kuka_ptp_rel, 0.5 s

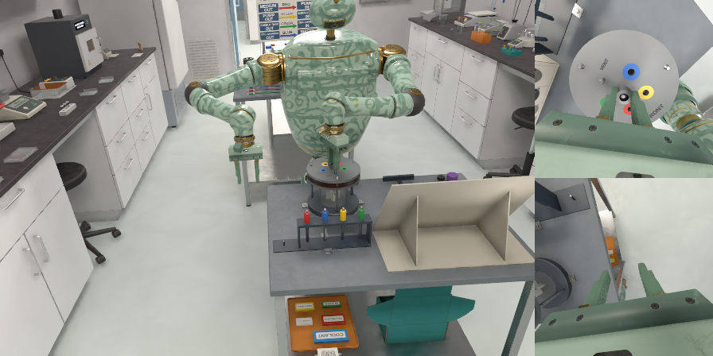R joints 80 69 -79 111 102 -93 71, 481 -349 146, 20 0 -98, 0 -100 0, 50. L joints 84 2 -79 84 117 -122 53, 456 -53 166, 0 0 -100, -93 -37 0, 24. Torso joints 310. Base. Camera 1685 -284 821, -87 0 -49, 4 100 -7

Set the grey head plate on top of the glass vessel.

R: PTP_REL {A1 -0.02, A2 -0.01, A3 0.01, A4 -0.10, A5 0.01, A6 0.04, A7 -0.11}
L: PTP_REL {A1 -1.39, A2 -0.03, A3 -0.27, A4 -0.33, A5 -1.90, A6 0.89, A7 -0.94}
L: GRIP(0.1)
